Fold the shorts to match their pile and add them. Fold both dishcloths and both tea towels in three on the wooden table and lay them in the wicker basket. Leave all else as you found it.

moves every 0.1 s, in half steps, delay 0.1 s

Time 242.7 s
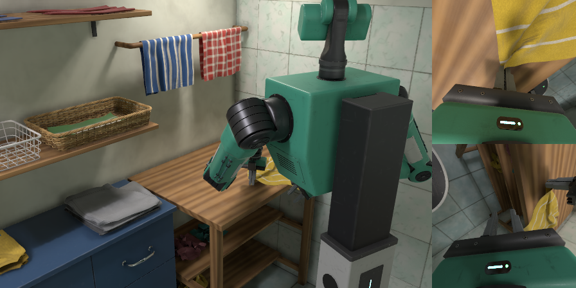C523 R575717621465582546450442565028e687673601 L536724662496600501596504473002e500668577

R509504520511502509506
R519510546521504515510
R523512554526504519500
R521510550526506519504
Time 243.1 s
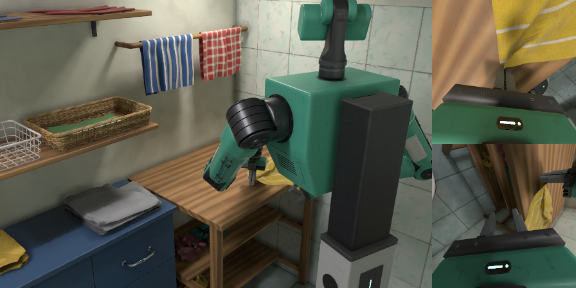C523 R578719629459571557457430557038e693668599 L536724662496600501596504473002e500668577

R521510548526506519500
R519512546526504519504
R519512546526504519500
R517510542526506519504
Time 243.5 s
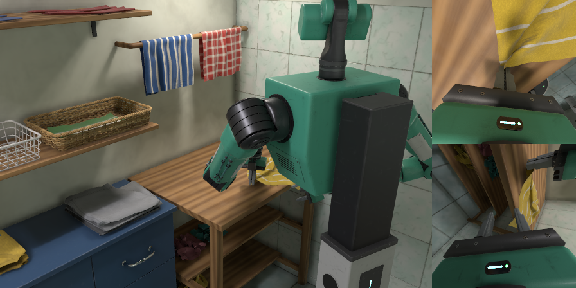C523 R583722640452553570470415543046e697666594 L536724662496600501596504473002e500668577

R517510539526506519500
R515510538527506517503
R512510536526508516500e485520477
R514510534526510513503
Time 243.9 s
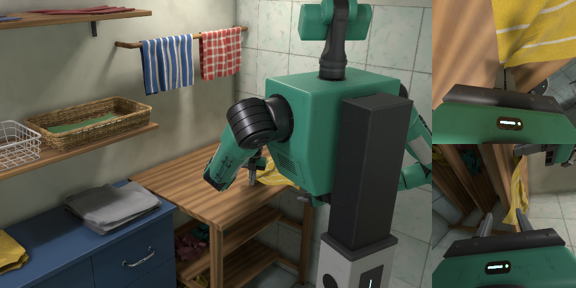C523 R587725649451531581484405527053e696670587 L536724662496600501596504473002e500668577

R512510533524512512500
R512512533524514512500
R512510530527514511500
R510510529527512511506
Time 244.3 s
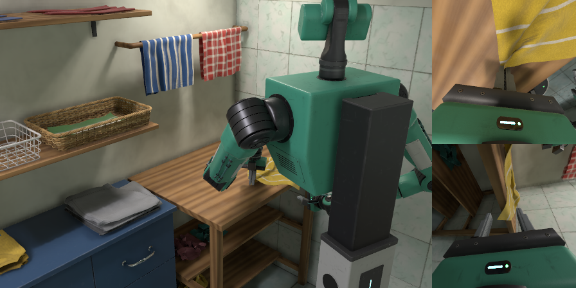C523 R589728656457510590494401509056e690676584 L536724662496600501596504473002e500668577

R509510528524512512500
R508510525524514512503
R508510522524514512500
R506510518522512510500
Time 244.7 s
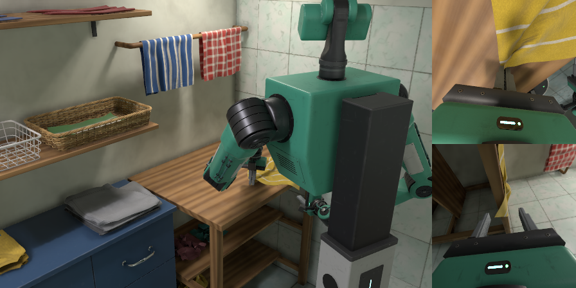C523 R592730662465490593503401490065e680682584 L536724662496600501596504473002e500668577

R504504511515506507500
R500500503
hold
hold
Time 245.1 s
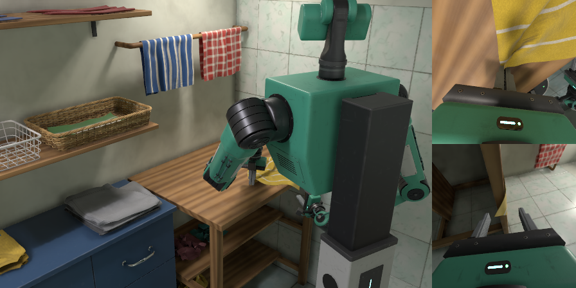C523 R592731664468482593506402483065e677684585 L536724662496600501596504473002e500668577

R504498511
R507500523500502500500
R506500528
R503500525
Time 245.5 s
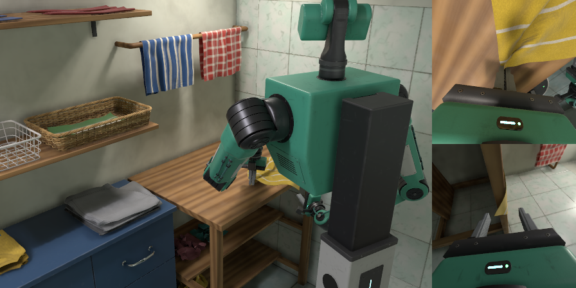C523 R593731668469482593506402483065e676684587 L536724662496600501596504473002e500668577

R502498523
R501498518498500499500
R497496516
R495494516
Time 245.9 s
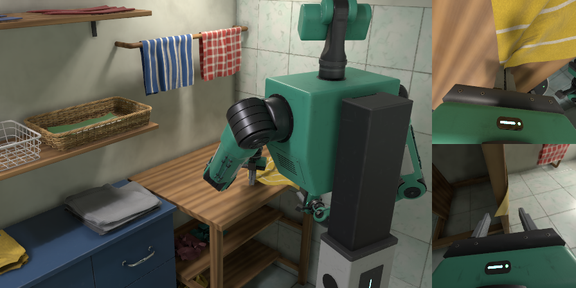C523 R593731673469483594505401484065e675683589 L536724662496600501596504473002e500668577

R494492513
R495490509
R497486503
R500484500
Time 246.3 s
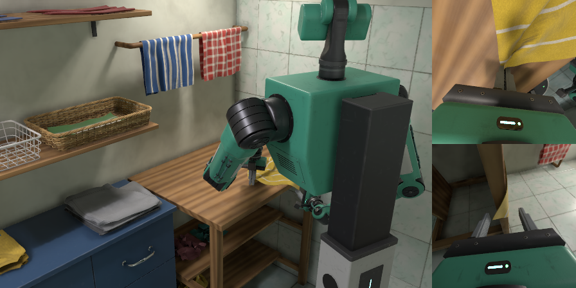C523 R593730676469483594505401484065e675683590 L536724662496600501596504473002e500668577

R501484498
R500484497500500500497
R501484496
R505486494
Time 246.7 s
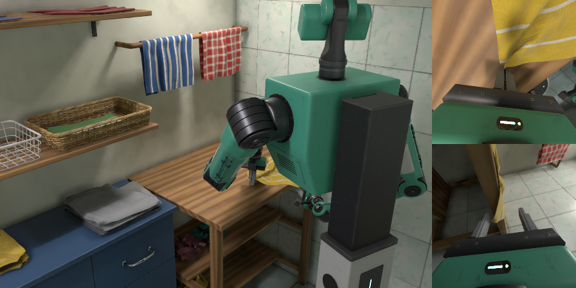C523 R593727676469484594505401484062e677682590 L536724662496600501596504473002e500668577

R506488492
R505488491501500498490
R505488491500500500500
R505488494497500500493
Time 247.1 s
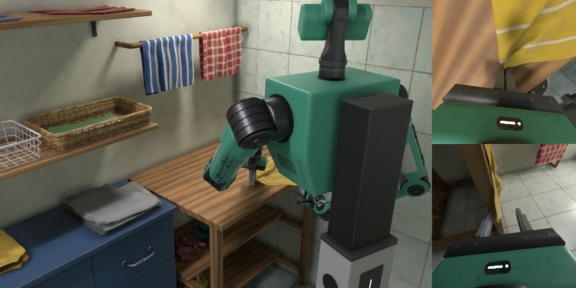C523 R594724674469484594505401485052e680681589 L536724662496600501596504473002e500668577

R503490497496500499500
R503494497497500497487
R501496498497500497500
R501498498494500498488
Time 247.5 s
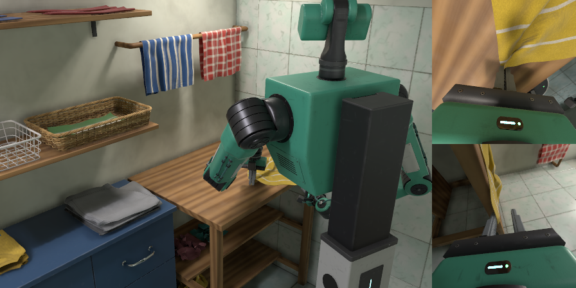C523 R595723674469487594504401488032e682680589 L536724662496600501596504473002e500668577

R500500500494500498500
R498500499494500498500
R498500499
hold
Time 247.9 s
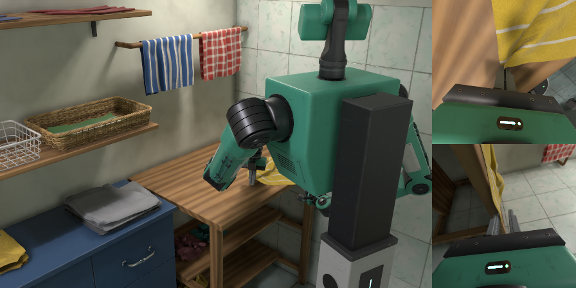C523 R595724674469492595503400492020e683679588 L536724662496600501596504473002e500668577

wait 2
R498502499500500500490
R497506500500500500480
R497506500
R497504500
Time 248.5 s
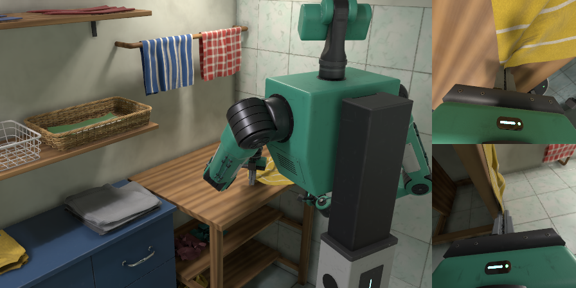C523 R595725675469492595503400492002e682680589 L536724662496600501596504473002e500668577

hold
hold
R500498497
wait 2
R500496497 L500496497
R500488497e499490504 L500488497e502488501
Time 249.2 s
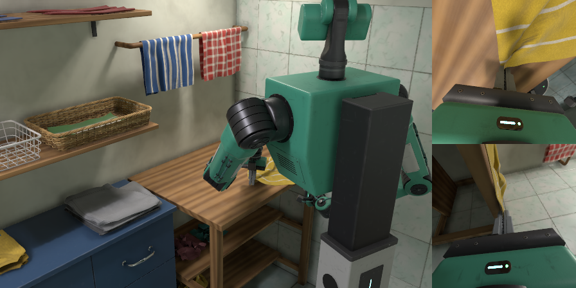C523 R594726675469492595503400492002e682680589 L536723662496600501596504473002e500668577

R500476497e499478504 L500476497e502476501
R498466499e497468503 L498466499e503466503
R498458499e499462502 L500458497e502460504
R498448499e502458501 L500450497e500456503
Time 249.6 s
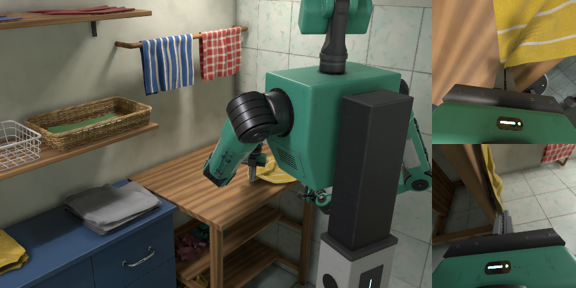C523 R594719675469492595503400492002e682673589 L536717662496600500596504473002e500661577

R500446497e504456501 L498448499e500456503
R500454497e502458501 L498454499e500458503
R500458497e499462502 L500458497e500458503
R500460497e497462500 L500460497e502460501
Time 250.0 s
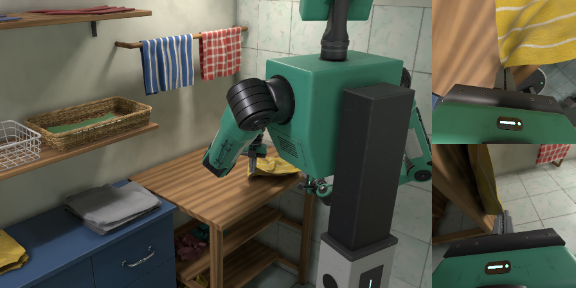C523 R594708675469492595503400492002e683664589 L536706662496600501596504473002e500652577

R500460497e497462500 L500460497e503460503
R500460497e497462500 L500460497e503460503
R500458497e499460502 L500458497e502458501
R498456499e499460502 L498456496e502458501
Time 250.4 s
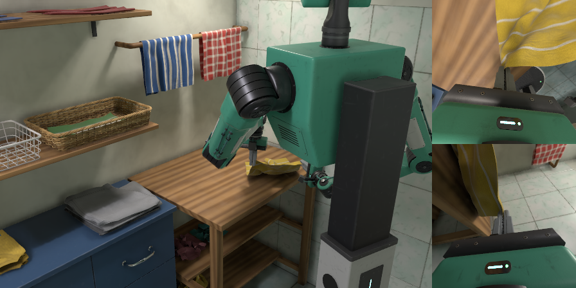C523 R594700675469492595503400492002e683655589 L536698662496600501596504473002e500643577

R498460499e497460503 L498460496e502458501
R500460497e497460503 L500460497e503458503
R500458497e499460502 L500458497e503456503
R500456497e500460500 L500456497e502456504
